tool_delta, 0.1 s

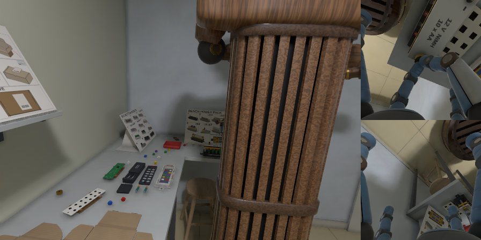R 751 266 1225, 0 100 0, -100 0 9, 195, tips 0 -110 179, 109 0 179, 0 109 179, -109 0 179. L 355 439 1296, 0 100 0, -92 0 39, 0, tips 0 10 177, 115 0 177, 0 -6 175, -115 0 177. Base. Camera 553, 1 23 97, 100 -4 0

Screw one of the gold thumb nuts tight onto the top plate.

R500500500r500500500 L500500499500500462504t500503502i528500483m500493504r469500480 B500500500
